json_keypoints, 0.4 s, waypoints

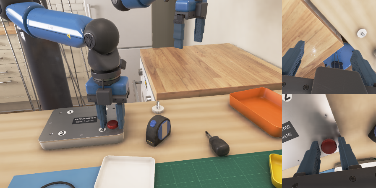R 593 -78 53, 0 0 -100, 75 66 0, 37. L 589 246 205, 0 0 -100, 0 -100 0, 94. Base. Camera 983 -314 371, -67 58 -47, 67 74 -4
{"right": {"points": [593.4, -77.8, 173.5, 572.0, -96.7, 53.5, 614.8, -59.0, 53.5]}, "left": {"points": [589.1, 245.7, 325.4, 589.1, 188.7, 205.4, 589.1, 302.7, 205.4]}, "base": [0.0, 0.0, 0.000]}

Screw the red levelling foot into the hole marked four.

{"right": {"points": [593.8, -78.2, 173.5, 595.0, -106.5, 53.4, 592.6, -49.7, 53.5]}, "left": {"points": [589.0, 245.6, 325.5, 588.9, 188.6, 205.5, 588.9, 302.6, 205.5]}}
